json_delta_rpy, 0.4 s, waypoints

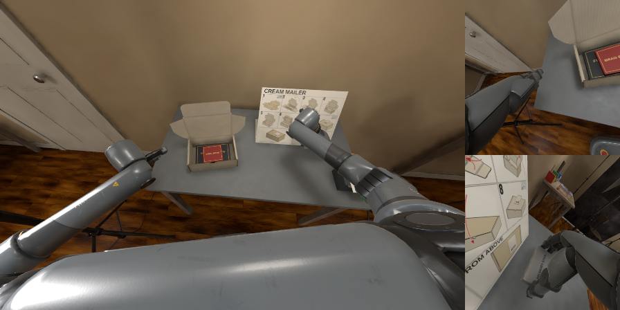R 544 -471 870, 0 -1 -100, -21 -98 1, 81, tips 17 -1 125, 28 96 125, 6 97 124, -17 93 121. L 413 264 955, -24 -14 -96, -83 -48 28, 29, tips 58 -103 74, 33 -143 97, 6 -153 101, -22 -144 97. Base. Head -6 58. Camera 119 -7 1525, 53 -5 -85, -10 -99 0

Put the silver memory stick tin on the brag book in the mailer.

{"right": {"position": {"x": 5.8, "y": 116.9, "z": 14.7}, "rotation": {"roll": 10.0, "pitch": 2.0, "yaw": 24.5}, "grip": 0.70, "thumb": {"thumb_x": 2.0, "thumb_y": 10.0, "thumb_z": 1.0}, "index": {"index_x": -1.0, "index_y": -9.0, "index_z": 1.0}, "middle": {"middle_x": 0.0, "middle_y": -2.6, "middle_z": 0.1}, "ring": {"ring_x": -0.4, "ring_y": -0.2, "ring_z": 0.0}}, "left": {"position": {"x": 0.2, "y": 0.1, "z": -0.3}, "rotation": {"roll": 0.0, "pitch": -0.1, "yaw": 0.1}, "thumb": {"thumb_x": -0.2, "thumb_y": -0.1, "thumb_z": 0.0}, "index": {"index_x": -0.1, "index_y": 0.3, "index_z": 0.3}, "middle": {"middle_x": 0.0, "middle_y": 0.5, "middle_z": 0.6}, "ring": {"ring_x": 0.3, "ring_y": 0.3, "ring_z": 0.4}}}
